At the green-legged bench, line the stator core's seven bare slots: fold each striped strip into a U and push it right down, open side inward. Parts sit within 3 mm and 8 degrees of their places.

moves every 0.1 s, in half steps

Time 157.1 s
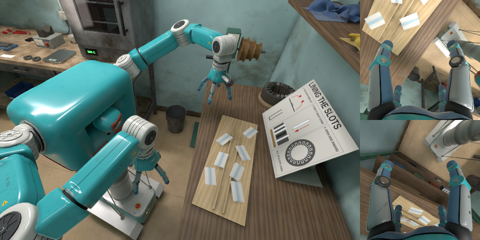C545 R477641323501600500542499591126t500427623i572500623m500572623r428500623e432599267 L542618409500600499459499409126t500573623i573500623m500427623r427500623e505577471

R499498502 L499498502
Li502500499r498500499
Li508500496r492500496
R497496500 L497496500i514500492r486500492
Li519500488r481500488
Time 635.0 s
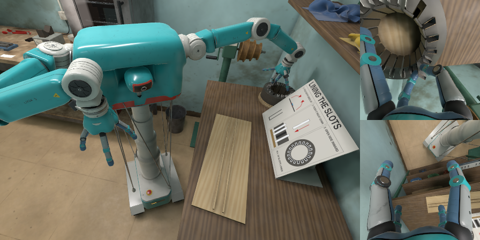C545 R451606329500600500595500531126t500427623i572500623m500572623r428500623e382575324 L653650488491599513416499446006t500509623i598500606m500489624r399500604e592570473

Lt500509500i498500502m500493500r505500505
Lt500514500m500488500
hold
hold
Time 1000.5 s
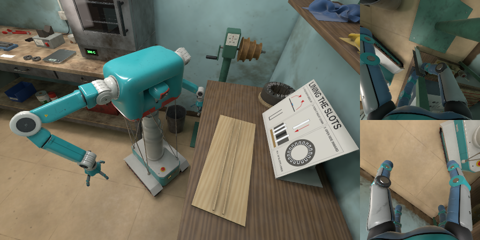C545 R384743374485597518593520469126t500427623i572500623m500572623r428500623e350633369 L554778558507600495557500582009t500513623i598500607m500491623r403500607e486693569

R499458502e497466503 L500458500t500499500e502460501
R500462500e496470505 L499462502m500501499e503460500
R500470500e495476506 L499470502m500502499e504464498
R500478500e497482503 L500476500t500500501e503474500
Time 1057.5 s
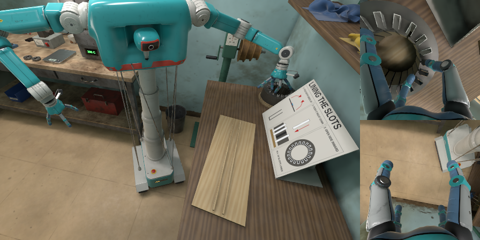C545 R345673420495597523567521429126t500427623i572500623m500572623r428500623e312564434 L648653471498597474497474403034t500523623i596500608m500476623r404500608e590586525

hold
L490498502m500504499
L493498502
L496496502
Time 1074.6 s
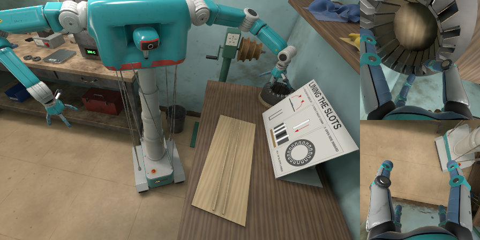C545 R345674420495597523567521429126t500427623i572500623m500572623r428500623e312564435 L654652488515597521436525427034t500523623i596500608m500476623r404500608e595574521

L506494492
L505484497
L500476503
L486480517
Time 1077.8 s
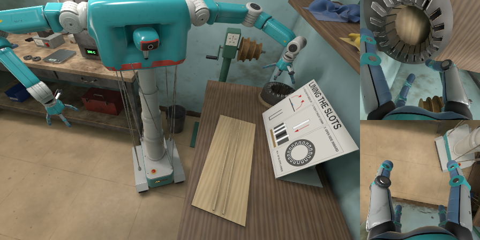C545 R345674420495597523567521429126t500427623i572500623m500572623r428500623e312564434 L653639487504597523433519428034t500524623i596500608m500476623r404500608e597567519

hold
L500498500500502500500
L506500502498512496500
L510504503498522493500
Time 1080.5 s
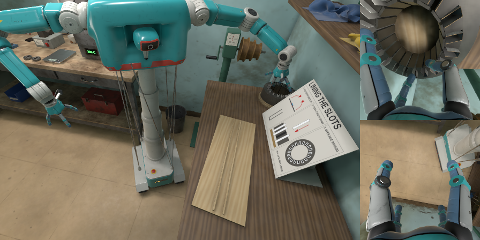C545 R345674420495597523567521429126t500427623i572500623m500572623r428500623e312564434 L660653488521597515415526454034t500524623i596500608m500476623r404500608e595573521

L500492503e499502504
L498496506
L495498506
L496496505
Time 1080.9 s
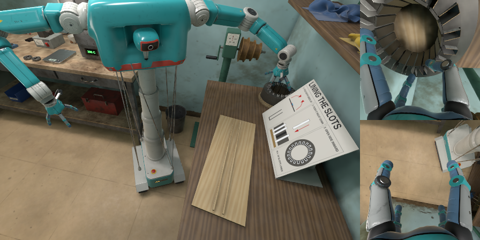C545 R345674420495597523567521429126t500427623i572500623m500572623r428500623e312564434 L659652489521597515415525454034t500524623i596500608m500476623r404500608e595573523

L498498506
L498498506
L499498504
L502498504t500499500
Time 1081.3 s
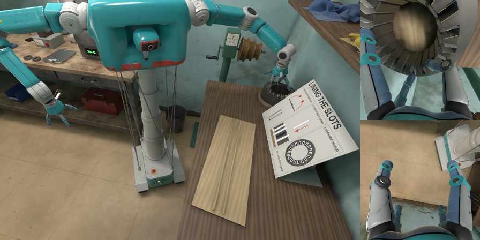C545 R345674420495597523567521429126t500427623i572500623m500572623r428500623e312564434 L659652490521597515415525454034t500524623i596500608m500476623r404500608e595573523

L502498504
L501498506
hold
hold
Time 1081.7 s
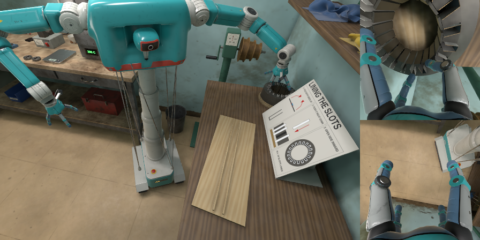C545 R345674420495597523567521429126t500427623i572500623m500572623r428500623e312564434 L659652491521597515415525454034t500523623i596500608m500476623r404500608e595573524

L500498503
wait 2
L497498500
L498498499
L500498497
L498498496
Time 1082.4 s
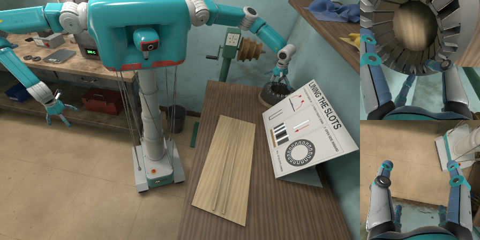C545 R345674420495597523567521429126t500427623i572500623m500572623r428500623e312564434 L659652490521597515415525454033t500523623i596500608m500476623r404500608e595573523

L499498494
L502496494
L505494491
L504484495
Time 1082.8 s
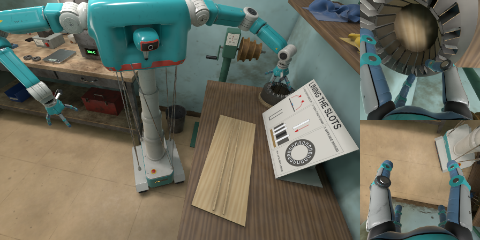C545 R345674420495597523567521429126t500427623i572500623m500572623r428500623e312564434 L659652489521597515415525454033t500523623i596500608m500476623r404500608e595573522

L502476501
L492480519
L485492537
L484498544
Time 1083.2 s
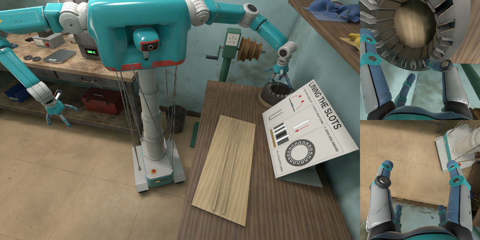C545 R345674420495597523567521429126t500427623i572500623m500572623r428500623e312564434 L658649492521597515415526454033t500523623i596500608m500476623r404500608e594569526

L484500541
L490510525
L495520509
L503516497
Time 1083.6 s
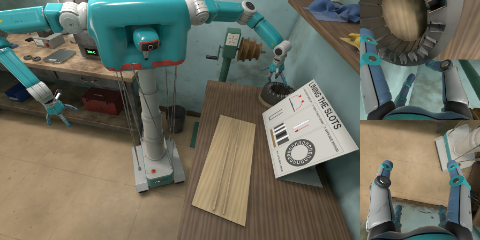C545 R345674420495597523567521429126t500427623i572500623m500572623r428500623e312564434 L656651498521597515415525454033t500523623i596500608m500476623r404500608e593568530

L504506495
L502500494
L501498496
L501498496
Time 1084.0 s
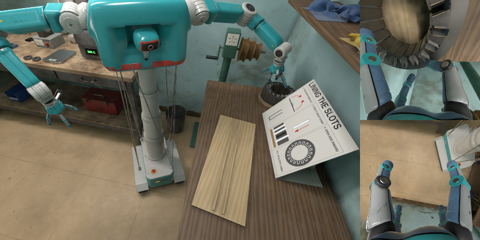C545 R345674420495597523567520429126t500427623i572500623m500572623r428500623e312564434 L656652497521597515415525454033t500523623i596500608m500476623r404500608e593569528

L503498497
hold
hold
L496496505
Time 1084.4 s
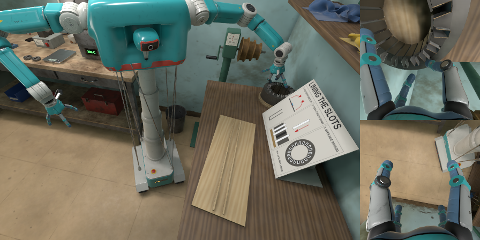C545 R345674420495597523567521429126t500427623i572500623m500572623r428500623e312564434 L657652496521597515415525454033t500523623i596500608m500476623r404500608e593569528

L495494509
L496484505e495492509
L498476496e500492503
L502472486502500504500
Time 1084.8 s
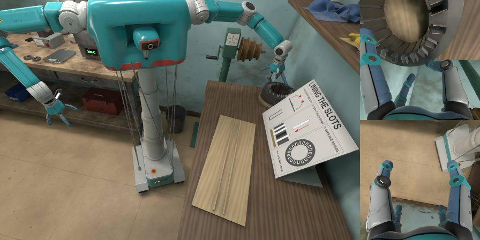C545 R345674420495597523567520429126t500427623i572500623m500572623r428500623e312564434 L656649497521597515415526454033t500523623i596500608m500476623r404500608e593567529

L505470478505500507500
L507466472505500507500
L506468474505498509500
L505466475505498509500
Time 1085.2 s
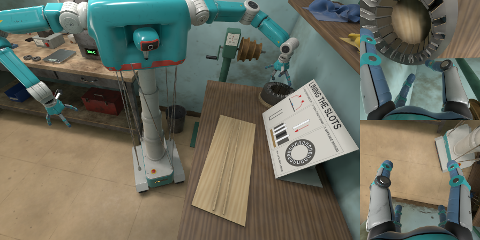C545 R345674420495597523567521429126t500427623i572500623m500572623r428500623e312564434 L657643492515597518414522454033t500523623i596500608m500476623r404500608e595566524

L505468475504500508500
L503480484
L501492496502500501500
hold
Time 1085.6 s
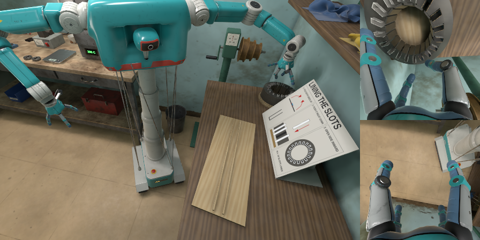C545 R345674420495597523567521429126t500427623i572500623m500572623r428500623e312564434 L657639488512597520413520455033t500523623i596500608m500476623r404500608e597565520

hold
hold
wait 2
L498500499495506509500
L497502497490514518500
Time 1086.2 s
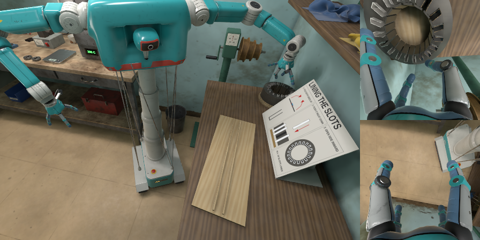C545 R345674420495597523567521429126t500427623i572500623m500572623r428500623e312564434 L657639488510598519412517456033t500523623i596500608m500476623r404500608e597565520

L497504497486516523500
L500502497486516523500
L500502497488516521500
L498504496488516521500
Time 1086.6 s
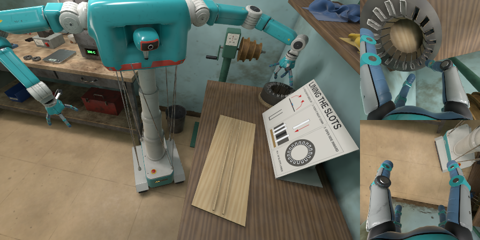C545 R345674420495597523567520429126t500427623i572500623m500572623r428500623e312564434 L657640487495600508406498467033t500523623i596500608m500476623r404500608e597570517

L497512497489516522500
L497520497489516522500
L497524495488516521500
L497524495489516519500
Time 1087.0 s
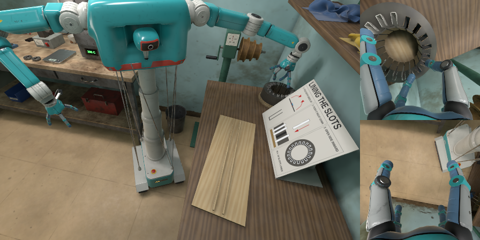C545 R345674420495597523567520429126t500427623i572500623m500572623r428500623e312564434 L655645486479598501404480479033t500523623i596500608m500476623r404500608e599577507

L497526497493510512500
L498528499
L500524503
L501518506
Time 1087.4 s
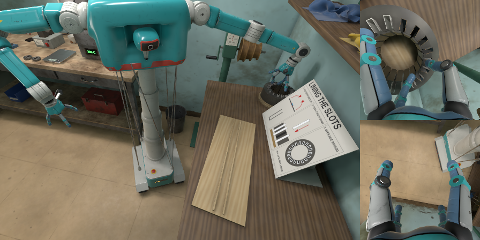C545 R345674420495597523567521429126t500427623i572500623m500572623r428500623e312564434 L655651486474596498405474484033t500523623i596500608m500476623r404500608e599581498

hold
hold
hold
hold
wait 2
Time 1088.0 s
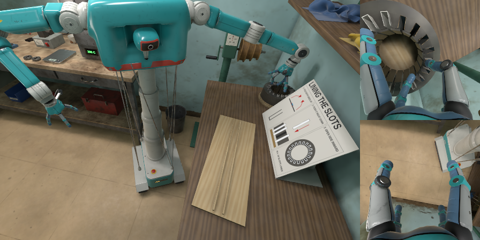C545 R345674420495597523567521429126t500427623i572500623m500572623r428500623e312564434 L655652486474597498405474484033t500523623i596500608m500476623r404500608e599582497

L497500503
L494500508
L495500509
L498498509
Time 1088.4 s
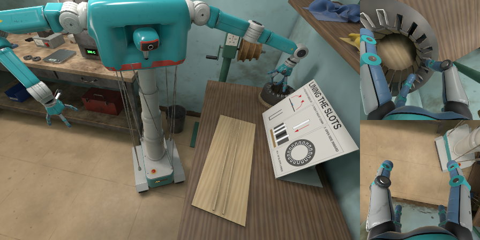C545 R345674420495597523567521429126t500427623i572500623m500572623r428500623e312564434 L654652487474597499405474484033t500523623i596500608m500476623r404500608e599582500

L498498506
L499498504
L497500503
L496500505
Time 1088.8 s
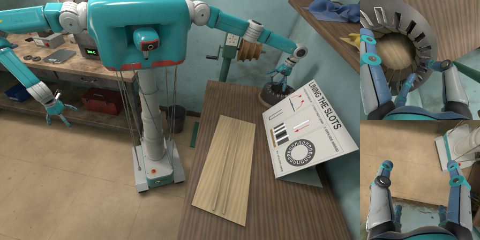C545 R345674420495597523567521429126t500427623i572500623m500572623r428500623e312564434 L654652488474597498405474484033t500523623i596500608m500477623r404500608e599582501

L495498503
L495498503
L495498503m500500499
L495498503
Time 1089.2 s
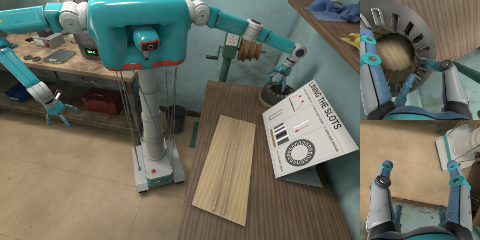C545 R345674420495597523567521429126t500427623i572500623m500572623r428500623e312564434 L653652488474597498405474484033t500523623i596500608m500476623r404500608e598581504

L496498505
hold
hold
L503498503m500500501
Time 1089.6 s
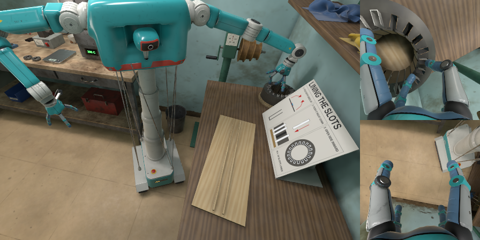C545 R345674420495597523567521429126t500427623i572500623m500572623r428500623e312564434 L652652488474597498405474484032t500523623i596500608m500477622r404500608e598581505

hold
L504498501
L503498500
L503498497
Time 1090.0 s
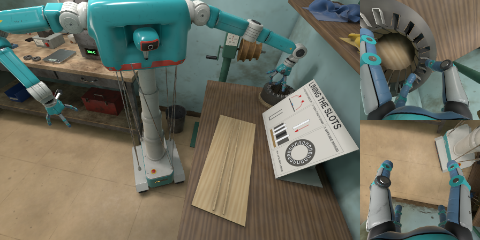C545 R345674420495597523567521429126t500427623i572500623m500572623r428500623e312564434 L653652488474597498405474484032t500523623i596500608m500478623r404500608e598582503

L502498494
L502494491m500499500
L501484493
L497476500
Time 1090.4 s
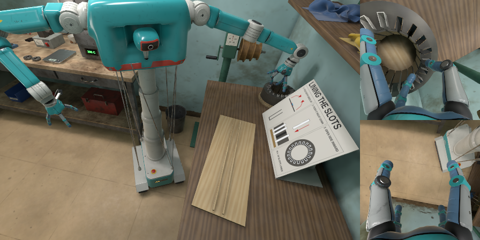C545 R345674420495597523567521429126t500427623i572500623m500572623r428500623e312564434 L654651487474597499405474484033t500523623i596500608m500477623r404500608e599581502

L492482519
L488492537
L486496545
L487498544
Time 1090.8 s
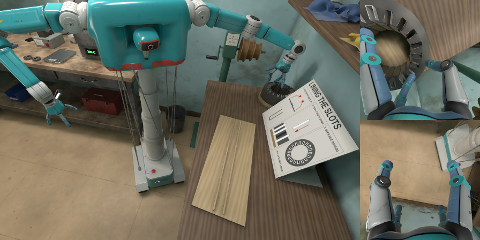C545 R345674420495597523567521429126t500427623i572500623m500572623r428500623e312564434 L652649493474597499405475484033t500523623i596500608m500477623r404500608e598578512

L491510526
L496520507
L500516497
L502506494
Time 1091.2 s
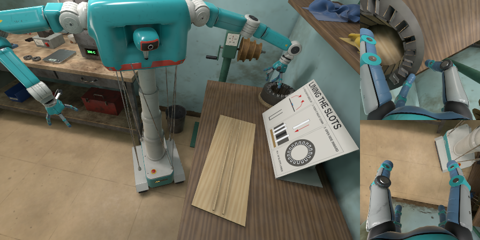C545 R345674420495597523567521429126t500427623i572500623m500572623r428500623e312564434 L651652496474597498405474484033t500523623i596500608m500477623r404500608e597579513

L502500494
L499500494
L501498496
L501498496
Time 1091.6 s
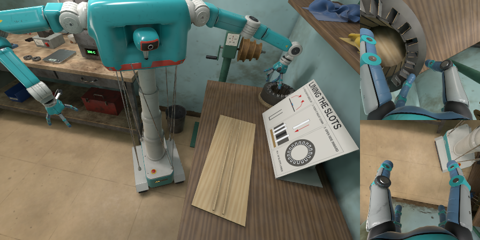C545 R345674420495597523567521429126t500427623i572500623m500572623r428500623e312564434 L651652495474597499405474484033t500523623i596500608m500477623r404500608e597580512

hold
hold
L498496506
L498494509
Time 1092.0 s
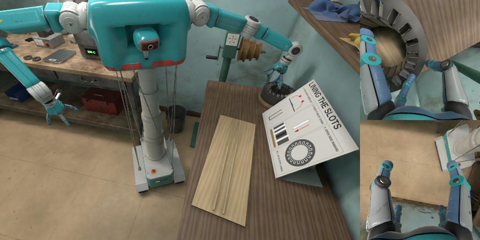C545 R345674420495597523567521429126t500427623i572500623m500572623r428500623e312564434 L651652495474597499405474484033t500523623i596500608m500477623r404500608e597580512

L501484506
L504476501501500498500
L511474493505502488500e499484520
L516474487508502478500
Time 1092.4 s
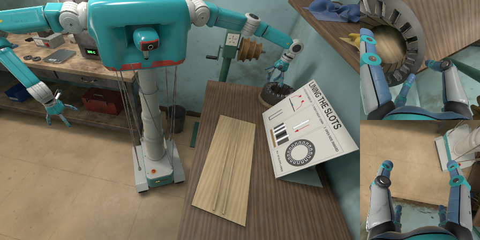C545 R345674420495597523567521429126t500427623i572500623m500572623r428500623e312564434 L652649495478598500404478484033t500523623i596500608m500477623r404500608e597577515

L520474485510502472500
L521474484511502471500
L520476483510502469500
L520476483509504471500
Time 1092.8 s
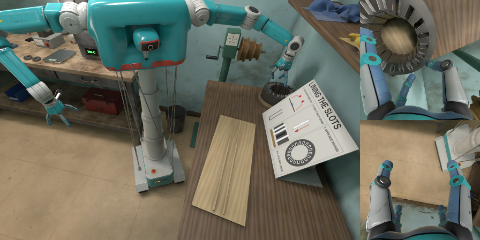C545 R345674420495597523567521429126t500427623i572500623m500572623r428500623e312564434 L657643492500600509401501485033t500523623i596500608m500477623r404500608e596569521

L521476484509504471500
L520476485509502474500
L510486491506500484500
L503494497
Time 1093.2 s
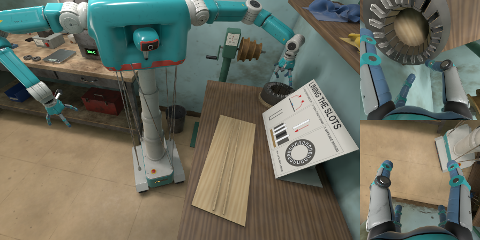C545 R345674420495597523567521429126t500427623i572500623m500572623r428500623e312564434 L661639489517597515403519487033t500523623i596500608m500477623r404500608e596564521

hold
hold
L500498500
hold
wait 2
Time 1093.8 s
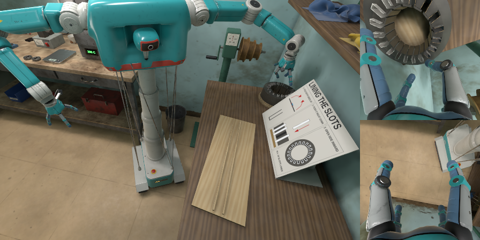C545 R345674420495597523567521429126t500427623i572500623m500572623r428500623e312564434 L661639489518597515403520487033t500523623i596500608m500477623r404500608e597564521

L485480487500492500500t500509500m500492500
L469466472500484500500t500517500m500484500
L463468464500480500500t500521500m500478500
L459480461500480500500t500515500e502486494
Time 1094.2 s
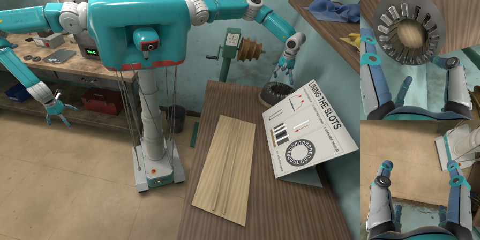C545 R345674420495597523567521429126t500427623i572500623m500572623r428500623e312564434 L657635485517597516404520479055t500535624i596500608m500467623r404500608e597559521

L461484460500480500500e501496496
L462484461500480500500e503492490
L459486461500480500500e506488484
L461486462500482500500e506490484
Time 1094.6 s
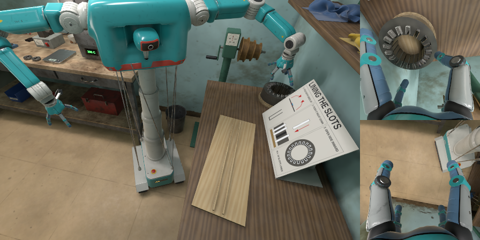C545 R345674420495597523567521429126t500427623i572500623m500572623r428500623e312564434 L649632476514597518408520465079t500546623i596500608m500454623r404500608e597557519

L477490478500488500500e502502494
Le500502500
L499500502
L500498500
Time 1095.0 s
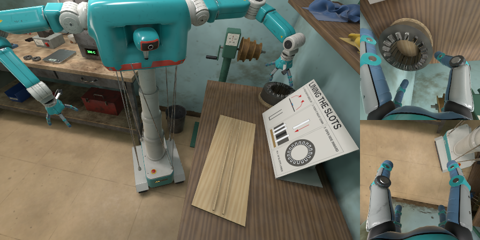C545 R345674420495597523567521429126t500427623i572500623m500572623r428500623e312564434 L645631472513597520411520459079t500546623i596500608m500454623r404500608e598557518

hold
hold
hold
L470498486499510502500t500504500m500496500
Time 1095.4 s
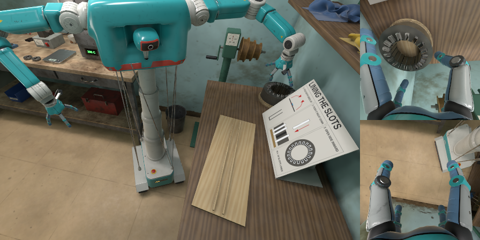C545 R345674420495597523567521429126t500427623i572500623m500572623r428500623e312564434 L645631472513597519411520459079t500546623i596500608m500454623r404500608e598557518

L440500469499520502500t500513500m500488500
L428500461500522500500t500520500m500480500
L430500460500522500500t500521500m500478500
L431500461500522500500t500513500
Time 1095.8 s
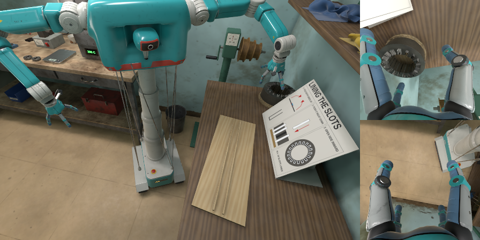C545 R345674420495597523567521429126t500427623i572500623m500572623r428500623e312564434 L631631464516597517406520473118t500566624i596500608m500435624r404500608e597554518

L430500462499522502500t500506499
L430498462499522502500t500502500
L430500462500522500500
L431500461500522500500t500501500
